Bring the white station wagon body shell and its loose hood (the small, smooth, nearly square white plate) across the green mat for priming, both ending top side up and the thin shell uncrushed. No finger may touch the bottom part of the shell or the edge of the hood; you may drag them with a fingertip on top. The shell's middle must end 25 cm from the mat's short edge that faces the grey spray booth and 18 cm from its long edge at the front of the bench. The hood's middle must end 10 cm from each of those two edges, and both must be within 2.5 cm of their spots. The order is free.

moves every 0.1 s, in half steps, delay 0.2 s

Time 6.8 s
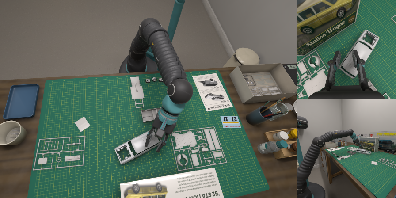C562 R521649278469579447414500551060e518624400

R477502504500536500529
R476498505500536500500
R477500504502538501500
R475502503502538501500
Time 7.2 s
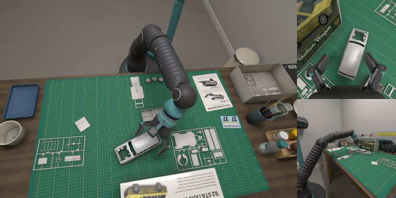C562 R517649278458579456428501570096e520628395

R476502505502536501500
R476500505500536500500
R479502504500532500500
R478502502502524501500
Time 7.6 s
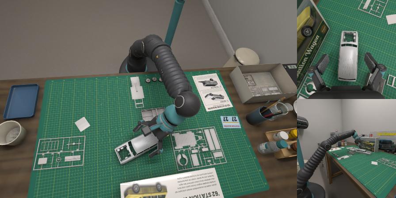C562 R512649279448580470450500587096e522636385

R480500502502514501500
R488500502
R497498503
hold
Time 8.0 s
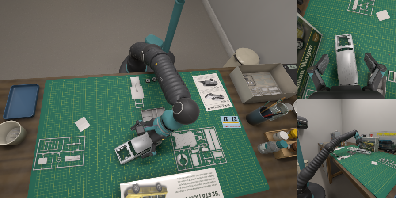C562 R508649280445580477461500592096e521641380

hold
hold
R496512494498494499500
R494522489498488499483
R495524491500488500500
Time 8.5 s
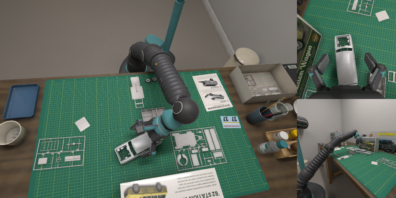C562 R508650279445580476460500592096e521639381

R499522497500490500500
R499512502
R499504502
hold
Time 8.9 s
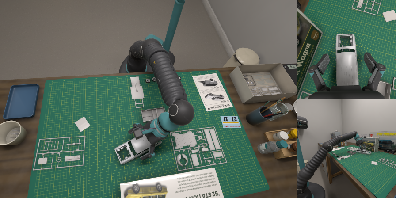C562 R507655278447580472453500588082e520635386

hold
R500498500500500500475
hold
hold
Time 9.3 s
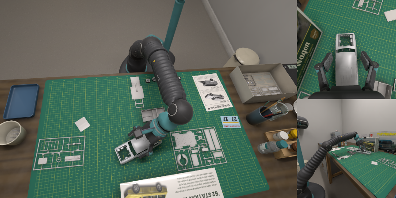C562 R507655278447580472453500588077e520635386

hold
hold
hold
R499488502
R495478502
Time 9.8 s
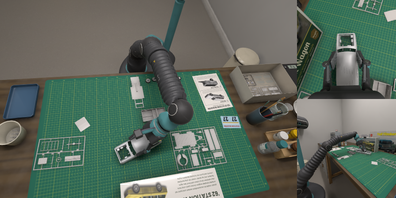C562 R507655278447580472453500588055e520635386

R475472503499502502500
R451476504500506500500
R423486508500514500500
R403496510500520500500
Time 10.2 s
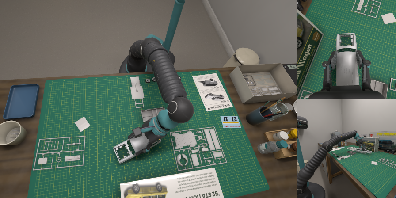C562 R504650278446579472454500589055e518636384

R395500513498528499500
R396498516494530500500
R400496518486528498500
R403490521478526495500
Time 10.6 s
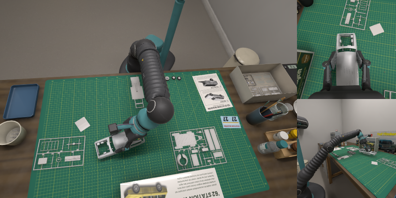C562 R483649281443580480469501595055e509637382

R407492521476518495500
R414496519477512497500
R434498514486506498497
R456502508494500500496
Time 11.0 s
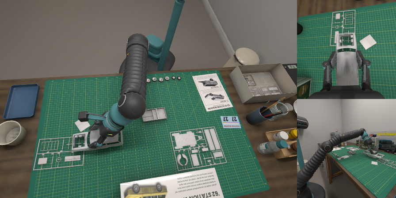C562 R460648285442578477487519597055e501630391

R478504502500500500508
R491498501500500500500
hold
R499498502
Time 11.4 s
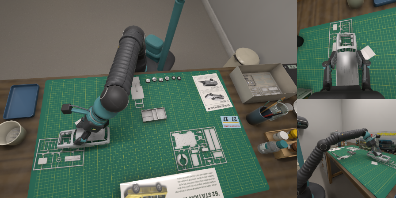C562 R454649286442578476487521597055e499629392

hold
hold
hold
hold
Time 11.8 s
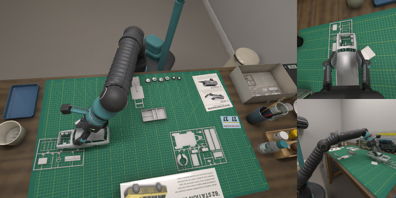C562 R454649286442578475487521597055e499629393

R502512501
R502524501
R501524503
R501514503
R500506504
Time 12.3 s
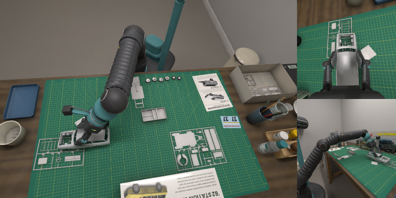C562 R454653286442578475487521597055e499628394

R499502508500498500500
R498498514500496500500
R499498519500492500500
R499500523500488500500
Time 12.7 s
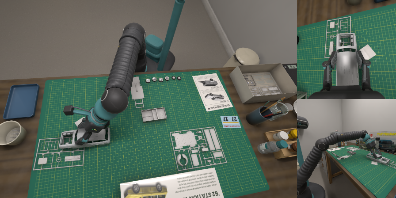C562 R454653288443578475486521597055e499626397

R500498526500486500500
R501498529500484500500
R501500530500480500500
R499500534500476500500
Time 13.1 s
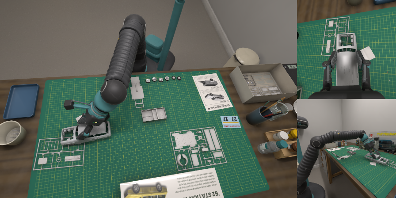C562 R454653293445578469476521595055e499621406

R496500535501474498500
R496498535501474498500
R495498533500474500500
R493498532500474500500
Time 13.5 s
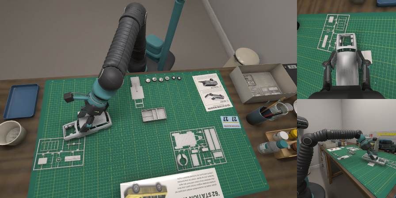C562 R453653301453578458457521588055e499615418

R492500529500474500500
R491500529502474501500
R491500529504474502500
R489500528507476505500
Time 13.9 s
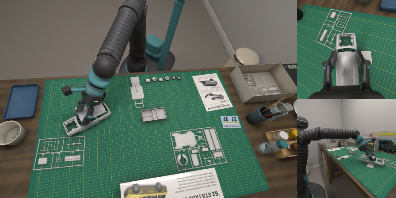C562 R452653307461578450440520578055e499612428

R488502523510478508500
R487504521513480512500
R485504520514484514500
R475504524514486514500
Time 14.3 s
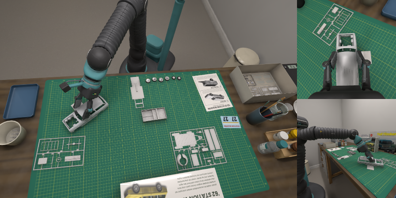C562 R449654312464579450429512569055e499611433

R466504531513490512500
R459502533
R457500530503502503500
R463500522500506500500
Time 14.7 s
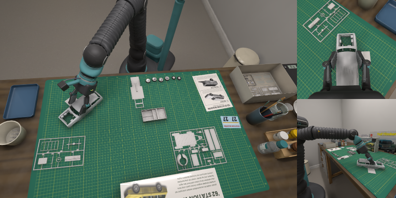C562 R443654318462580453423500564055e499611435

R475500514500506500500
R486500507
hold
hold
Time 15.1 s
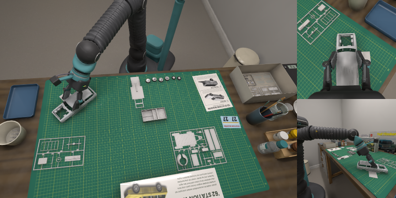C562 R437655321460580455425500566055e498611436

hold
R519498495
R542498491
R568498487
R585500483
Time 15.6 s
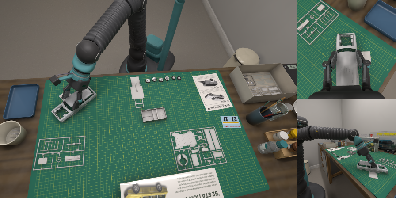C562 R439654321460580455425500566055e499611436

R589500482
R581500486
R561500488
R540502492
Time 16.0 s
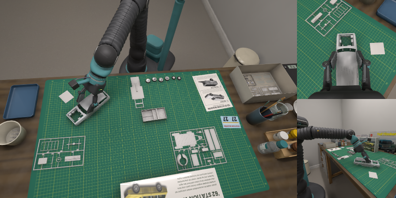C562 R457654317460580455425500566055e503610438

R519502495
R505502498500500500515
R500500500
hold
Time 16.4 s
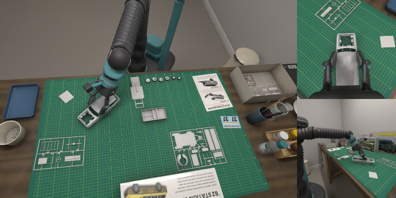C562 R464655316460580455425500566055e503610437

hold
hold
hold
hold
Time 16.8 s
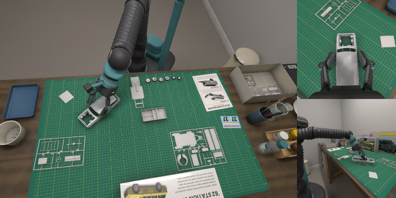C562 R464655316460580455425500566070e503610437

hold
R500484500500500500526
R501464503
R504444512
R505430524
R511430537
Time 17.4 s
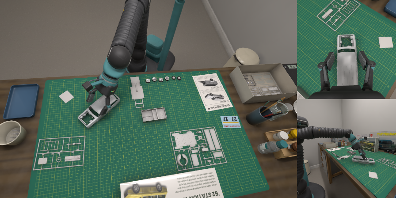C562 R465650316460580455425500566071e504610438

R514442545
R513458538
R507472525
R504488512
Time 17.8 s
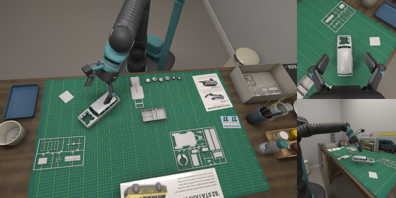C562 R467636324460579455425500566096e505609445

R500496504
hold
hold
hold
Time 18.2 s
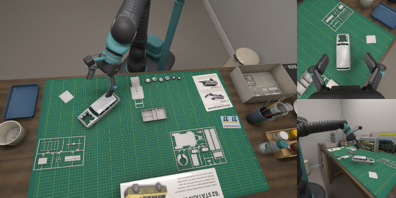C562 R468633327460580455425500566096e505609446

hold
hold
hold
hold
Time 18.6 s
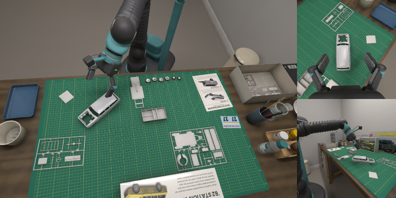C562 R468633327460580455425500566096e505609446

hold
hold
hold
hold
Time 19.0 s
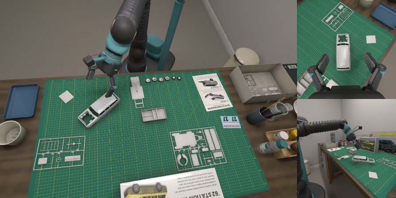C562 R468633327460580455425500566096e505609446

done
